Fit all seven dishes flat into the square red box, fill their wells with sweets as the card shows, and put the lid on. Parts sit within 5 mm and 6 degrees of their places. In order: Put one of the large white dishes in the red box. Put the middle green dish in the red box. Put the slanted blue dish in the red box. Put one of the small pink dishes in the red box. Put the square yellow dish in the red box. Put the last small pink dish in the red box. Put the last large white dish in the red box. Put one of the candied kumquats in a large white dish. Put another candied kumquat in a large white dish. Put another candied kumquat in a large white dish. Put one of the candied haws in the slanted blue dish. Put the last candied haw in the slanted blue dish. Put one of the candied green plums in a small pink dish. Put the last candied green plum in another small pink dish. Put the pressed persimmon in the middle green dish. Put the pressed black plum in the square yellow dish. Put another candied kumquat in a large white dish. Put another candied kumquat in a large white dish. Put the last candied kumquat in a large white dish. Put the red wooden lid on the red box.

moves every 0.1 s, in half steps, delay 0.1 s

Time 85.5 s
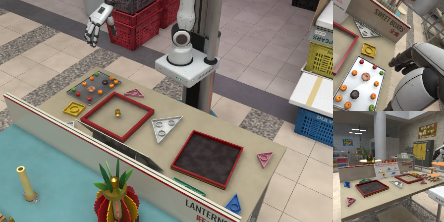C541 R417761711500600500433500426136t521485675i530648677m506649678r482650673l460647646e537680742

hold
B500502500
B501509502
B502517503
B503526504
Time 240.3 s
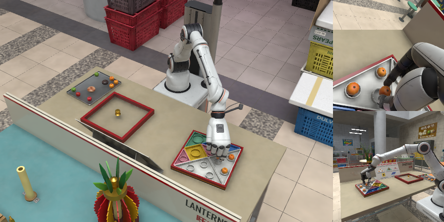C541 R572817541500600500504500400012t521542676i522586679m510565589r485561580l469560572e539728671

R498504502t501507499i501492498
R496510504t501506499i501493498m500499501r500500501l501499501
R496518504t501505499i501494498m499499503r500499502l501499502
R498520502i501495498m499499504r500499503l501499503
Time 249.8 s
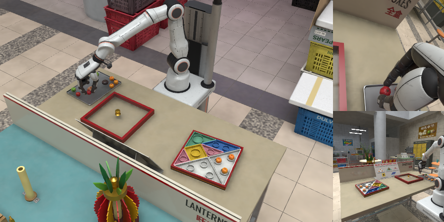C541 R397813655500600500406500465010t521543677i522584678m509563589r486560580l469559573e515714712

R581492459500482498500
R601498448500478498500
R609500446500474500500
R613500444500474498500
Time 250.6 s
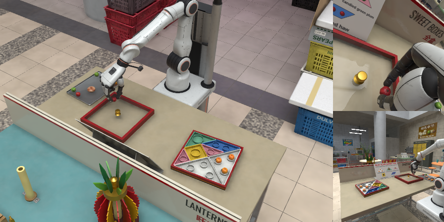C541 R438810635499600501422499437010t521543677i522584678m509563589r486560579l469559573e535714725

R613500442498472496500
R615500442498474496500
R613500442500474496500
R613500442500474496500
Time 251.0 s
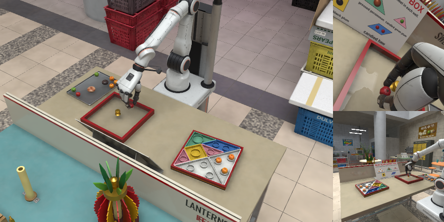C541 R463810623498600500436499423010t521543677i522584678m509563589r486560579l469559573e537716733

R615502442498474494500t502511497m500501500r499501500
R615500442498472494500
R615500442498472496500
R613500442498474496500
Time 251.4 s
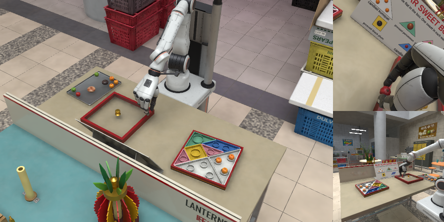C541 R488810610498600501453500412010t522543676i522585678m509564589r485560580l469559573e532715735

R617500440498474496500
R613500442500474496500
R613500444498472494500
R615500442498472494500
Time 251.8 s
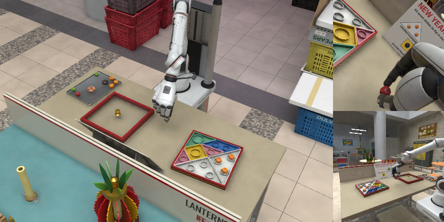C541 R513810598498600501470500405010t522544676i522585678m509564589r485561580l469559573e527714729

R613500442498474496500
R615500442498474496500
R613500442498474496500
R615498442498474496500
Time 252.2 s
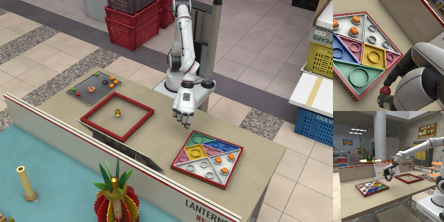C541 R538811586498600501490501401010t522544676i522585678m509564589r485561580l469559573e526714716

R611498442498474496500
R613498442498472496500
R613500442498474496500
R605500446498476496500
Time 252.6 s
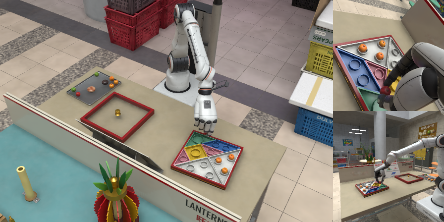C541 R562811573498600501510501401010t522544676i522585678m509564589r485561580l469559573e530715701

R589504455498480496500
R565522467498484496500
R542542479498490496500
R520534490
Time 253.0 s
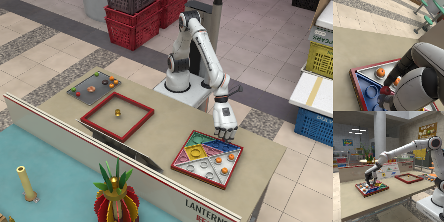C541 R582813564498600502525502403010t522544676i522585678m509564589r485561580l469559573e537719687

R506512496496498496500
R498498500
hold
hold
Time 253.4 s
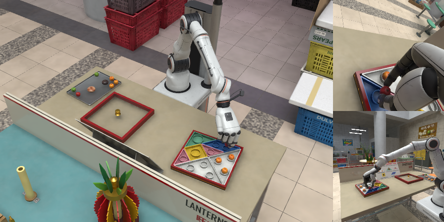C541 R585817562500600500528500404010t522544676i522585678m509564589r485561580l469559573e538720685

hold
hold
R498496502
hold
R498498502
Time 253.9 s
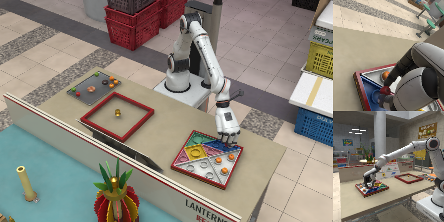C541 R585817562500600500528500404010t522544676i522585678m509564589r485561580l469559573e537720685

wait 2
R498500506t501507498i501493498r500501499
R496504508t501505499i501495499r500501500
R498514506t501504499i500496499m500499502r500500501l501499501
R498522502t500503499m500499504r500499503l501499502
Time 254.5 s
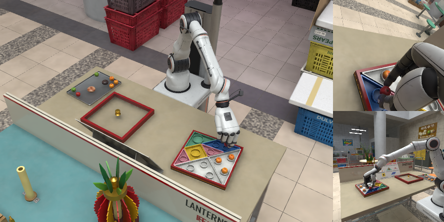C541 R585818563500600500528500404011t522543676i522585678m509564589r486561580l469559573e537720686

R500520502i500496499m500499505r500498504l501499503
R500512502t500503499m500499505r500499504l501499504
R500506502t500502500i500497499m500499504r500499504
R498504502m499499504l501499503
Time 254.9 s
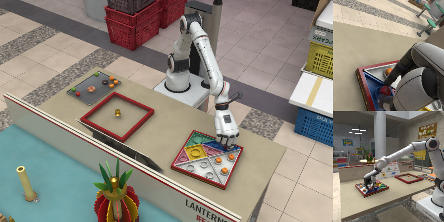C541 R585822563500600500528500404010t522543676i522586678m509563594r486559584l470558576e538721684

Rr500499502
Rm500500503r500499502l500499502
Ri500498500
Rr500500501
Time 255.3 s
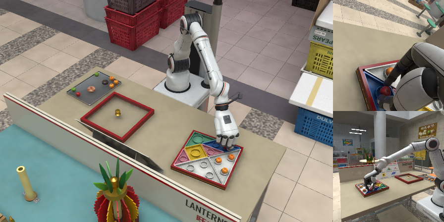C541 R585823563500600500528500404010t522542677i522585678m509562599r486558588l469556580e538721684

R500500502500502500500t500502500
R500500502500504500500t500501500i500499500
R498500502500506500500t500499500i500501500m500500499
Ri500502500
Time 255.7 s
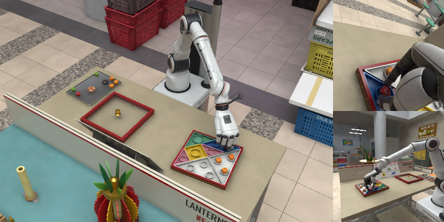C541 R585822563500600500526500403011t522541677i522585679m509562599r486558588l469556580e538721684

R498498502t500498500i499503500
R498484502t500498500i499504500
R498466502t500495500i499509500m500500501
R486446508t500492500i499512500m499500503r500500503l500500502
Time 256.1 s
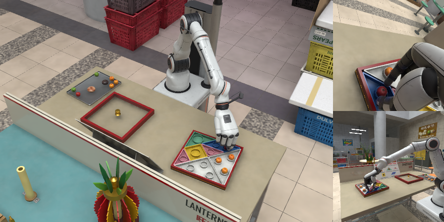C541 R584821563500600500524500403015t522539677i522588678m509562599r486558588l469556580e538720685

R468438516500502500500t500495500
R442458531500510500500t500499500i500505500m500500503r500500503l501500502
R421484543502518500500m500500503r500500502l501500502
R403498552502522500500m500500503r500499502l501500502
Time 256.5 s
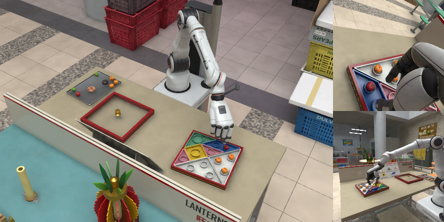C541 R575811568500600499519499402026t521533677i521599678m509562603r486558592l470556582e534717692

R393498556502526502500
R389500560502526502500
R389500560502526502500
R387500560502528502500m500500501
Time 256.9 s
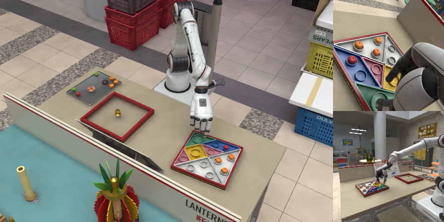C541 R552811579501600499501499400026t522534677i522600678m509562605r486557593l470556584e528714707

R389500560502528502500
R387500560502526504500
R389500560502526504500
R387500560502528502500
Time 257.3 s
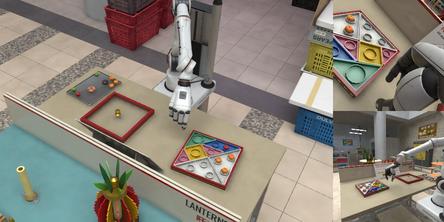C541 R528811591501600499481499402026t522534677i522600678m509561605r486557593l470556584e526714722

R389500560502528502500
R387500560504526504500
R387500560504526504500
R387500560502528504500
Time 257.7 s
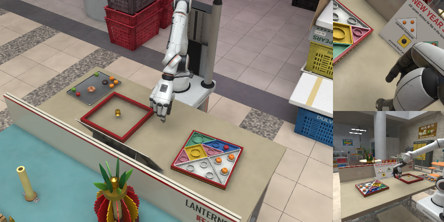C541 R504811604502600499462500408026t522534677i522600678m509561605r486557593l470556584e529715733

R387500560502528504500
R385500560502528504500
R385500560502528504500
R387500560502528504500
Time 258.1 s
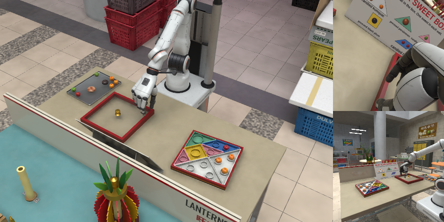C541 R480811616501600499444500417026t522534677i522600678m509561605r486557593l470556584e534716737

R389500560504528502500
R387500560504528502500
R385500560502528504500
R387500560502526504500
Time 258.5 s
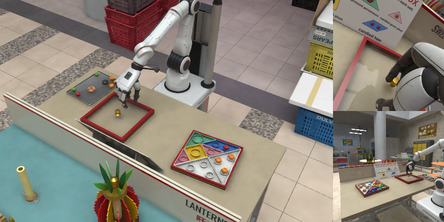C541 R456811628502600499428501431026t522534677i522600678m509561605r486557593l470556584e538716732

R387500560502528504500
R385500560502528504500
R385500560502528504500
R389500560504528504500
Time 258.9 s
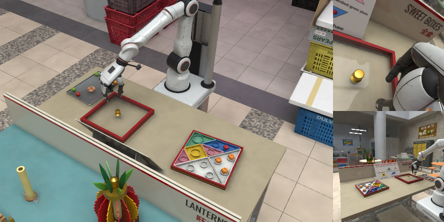C541 R431811641502600499416501446026t522534677i522600678m509561605r486557593l470556584e535714724

R389500560504528504500
R385500560502528504500
R387500560502526504500
R387500560502528504500
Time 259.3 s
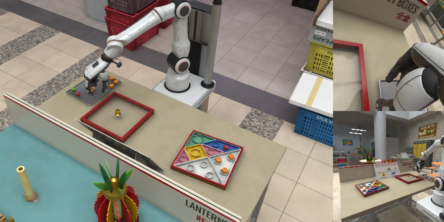C541 R407811653502600499407501464026t522534677i522600678m509561605r486557593l470556584e524714716

R391500558502528504500
R397502556502526504500
R409508549502522504500
R433532535502516504500
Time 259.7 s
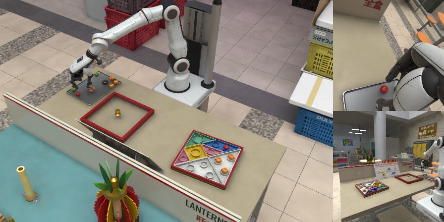C541 R384811665502600499402502483026t522534677i522600678m509561605r486557593l470556584e509715711

R456552523502510504500
R482538510502506504500
R496512504
R500500502
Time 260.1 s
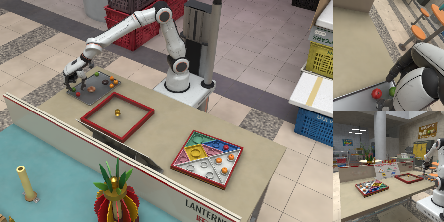C541 R376819669501600500401501489026t522534677i522600678m509561605r486557593l470556584e500718708

hold
R500500500500500502500
hold
R504504496t500506500i500494500
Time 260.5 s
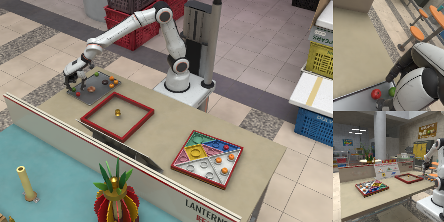C541 R376819669500600500401500490026t522534677i522600678m509561605r486557593l470556584e500718708

R510518488
R512526488500500502500t500506500i500493500
R506528492t500505500i500493500
R502520498t500505500i500493500
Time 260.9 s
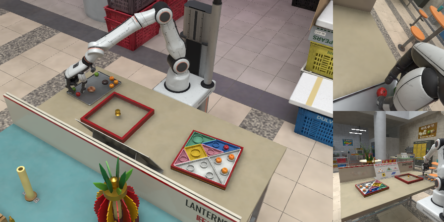C541 R377823667499600500401499490016t522540677i522593679m509561605r486557593l470556584e500718708

R502514500t499505500i500493500
R502506502t500505500i501493500
R502504502t500502499i501496499
Rt501506498i501493497m500500498r500500499l500500499
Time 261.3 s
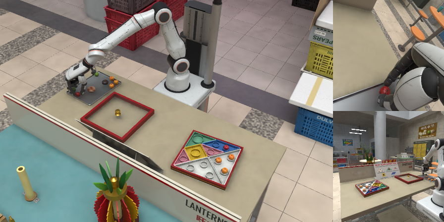C541 R377825667499600500401499490009t521544677i522587679m509562606r486557593l470556584e499718707

Rt501510497i501490496m500499495r500500496l500500496
Rt501511497i501490497l501501496
R502498500m500500495r500500496l501501496
R502490500m500500495r500500496l501501497
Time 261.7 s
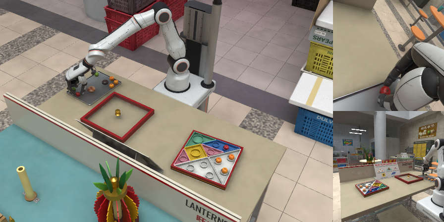C541 R377826667499600500401499490008t522545677i522586678m509561601r486557589l470557580e499718707

R502480502r500501496l500501497
R500468502m500500496r500501496l500501497
R500458500m500500496r500501496l500501497
R502464500
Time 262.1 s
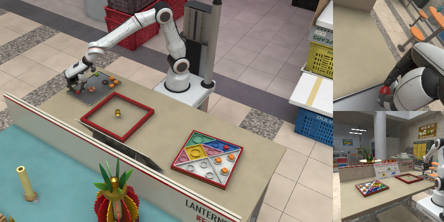C541 R377821667499600500401499490008t522545677i522586678m509562596r486558584l470558576e500718708

R502482500m500500496r499501497l500501497
hold
Rm500501497r499502498
hold
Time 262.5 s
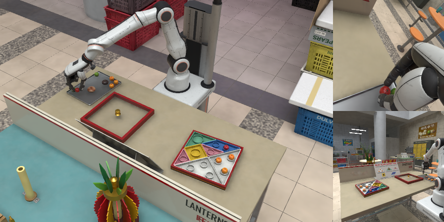C541 R377818667499600500401499490008t522545677i522586678m510562591r486559581l469559573e501717708

Rm500502498r500502499
hold
R504498500
hold
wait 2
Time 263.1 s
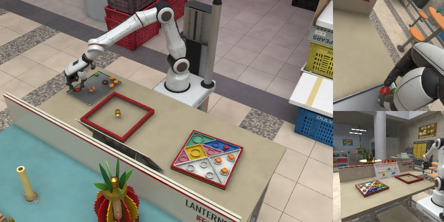C541 R378818667499600500401499490009t522545677i522586678m510564589r486560580l469559573e502717708

R500484502
R504468500
R516462494500496500500
R532468486500492500500
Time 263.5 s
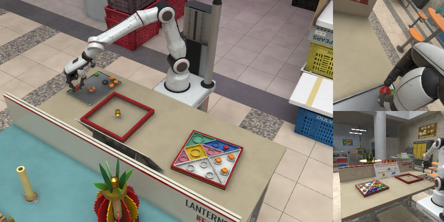C541 R378813666499600500401499489009t522545677i522586678m510564589r486560580l469559573e503717709

R556480471500486500500
R579492461500482498500
R599500450500478498500
R607500446500476498500
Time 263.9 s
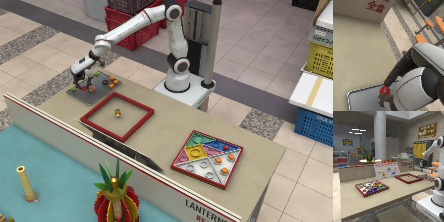C541 R392810660499600500402499478009t522545677i522586678m510564589r486560580l469559573e512715711

R611498444500474498500
R609498444498474498500
R611500444498474496500
R611500444500474496500
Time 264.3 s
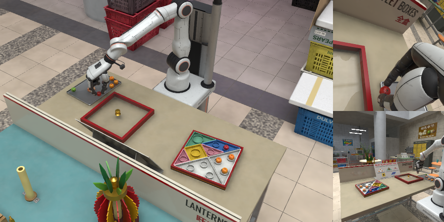C541 R416810648498600500408498460009t522545677i522586678m510564589r486560580l469559573e526713717

R609500444500474496500
R609500444498474496500
R613500442498474496500
R611500442498476496500
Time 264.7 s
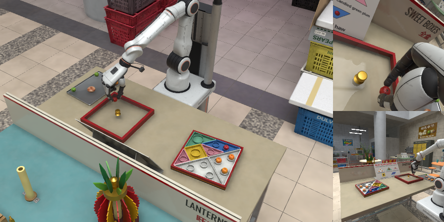C541 R440810636497600500418498443009t522545677i522586678m510564589r486560580l469559573e535714726

R609502444498476494500
R611502442500474494500
R611500442500474496500
R611500442498474496500
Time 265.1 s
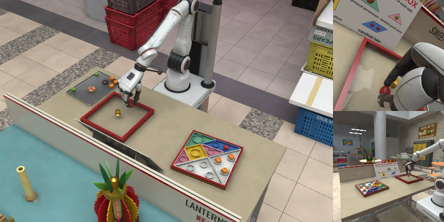C541 R464810624498600501430499429009t522545677i522586678m510564589r486560580l469559573e537716733

R611500444498474496500
R609500444498474494500
R609500442498474494500
R611500442500472496500
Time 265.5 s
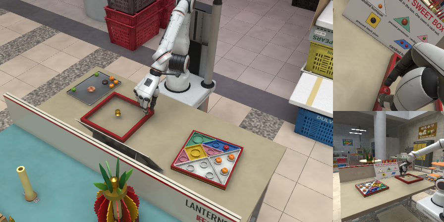C541 R488810612498600500444499417009t522545677i522586678m510564589r486560580l469559573e533716736

R611500442500472496500
R611500444498474496500
R609498444498474496500
R609498442498474494500
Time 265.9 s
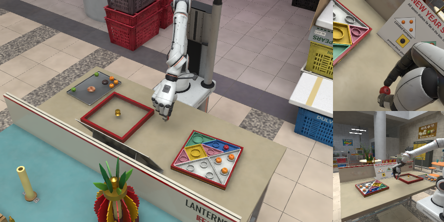C541 R512810600498600501462500408009t522545677i522586678m510564589r486560580l469559573e527715731

R611500442498474494500
R611500442498474496500
R611500442498474496500
R611500442498474496500
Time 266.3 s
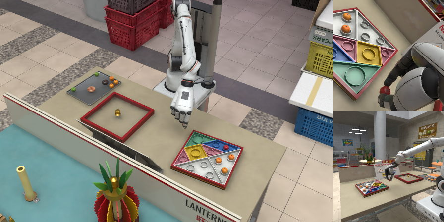C541 R536810587498600500480500402009t522545677i522586678m510564589r486560580l469559573e526714720

R609500444498474496500
R607498446498476496500
R601498448498476496500
R587502455498480496500
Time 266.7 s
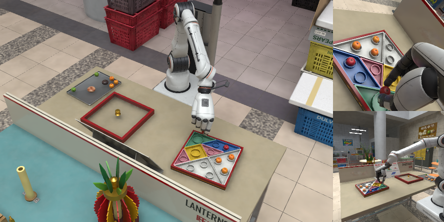C541 R560810576498600501499501400009t522545677i522586678m510564589r486560580l469559573e529714705

R565524465498484496500
R542542479498490496500
R520534490
hold
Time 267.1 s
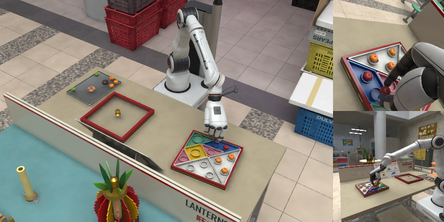C541 R572816569499600501509501400009t522545677i522586678m510564589r486561580l469559573e533717695

R500500500
R498500502
hold
hold
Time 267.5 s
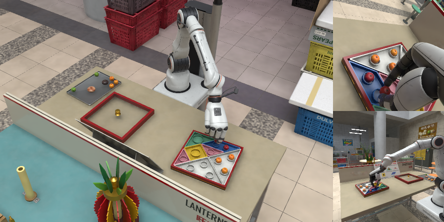C541 R573817569500600500509500400009t522545677i522586678m510564589r486561580l469559573e534717694

hold
R496498502
hold
hold
hold
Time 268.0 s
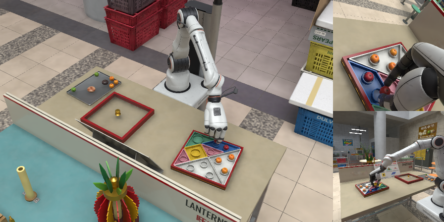C541 R572817569500600500509500400009t522545677i522586678m510564589r486561580l469559573e534717694

R500502500t502508498i501492498r500501499
R500506500t502506498i501494498m500500501r500501500
R498516500t501505499i501495499m500499502r500500501l501500501
R498522502t500504499i501496499m499499504r500499503l501499502
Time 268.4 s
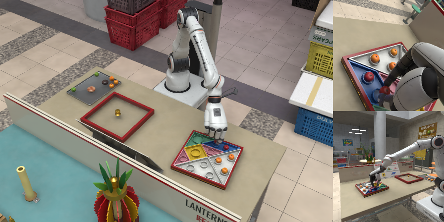C541 R572818569500600500509500400010t523545676i522586678m510564589r486561580l469559573e534717694

R498520502i500496499m499499505r500498504l501498503
R500512502500500500500t500503499i500496499m500499505r500499504l501498504
R500506502m500500504r500499503
Ri500497499m500500504r500499503l500500503
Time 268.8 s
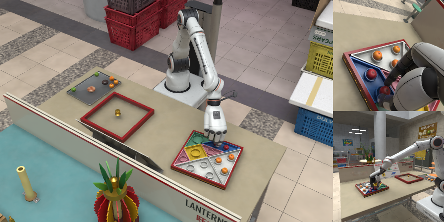C541 R572822569500600500509500400009t523544677i522587678m509562595r486559585l470557577e534718692

Rl500500502
R498498502t499503500m500500503r500499502
Rl501499501
Rt500502500r500500502l501500501
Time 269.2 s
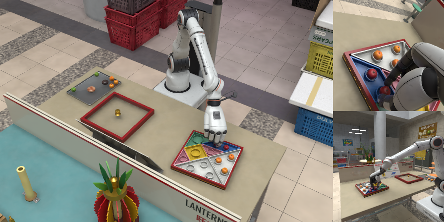C541 R572823569500600500509500400009t522544677i522587678m509562599r486558588l469557579e534718692

Ri500498500r500500501
R500498500500502500500t500501500i500499500r500500499l500501500
R500498500500504500500t500499500i500501500r500500499
R498498502500504500500l500500499
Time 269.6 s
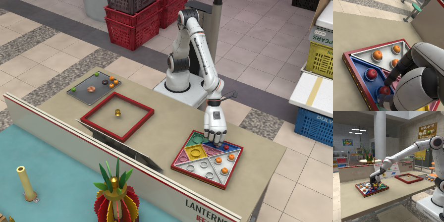C541 R572823569500600500508500400010t522544677i522588679m509562600r486558588l470557580e534718692

R498496502t500498500i500502500m500500499
R500482502t500497500i499503500
R498466502t500494500i499507500m500500502r500500502l500499502
R486448508t500491500i500510500m500500503r500500503
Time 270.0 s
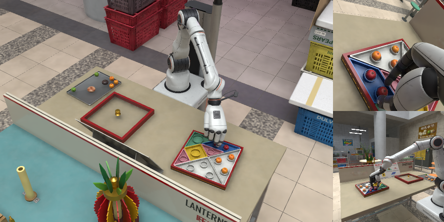C541 R572820569500600500507500400014t522541677i522590678m509562599r486558588l469557579e534717692

R468440518t500494500i500508500m499500503l500500502
R443458533500508500500m499500503r499500503l501500502
R421484545500516500500r499500503l501500503
R405498553502520500500m500500502
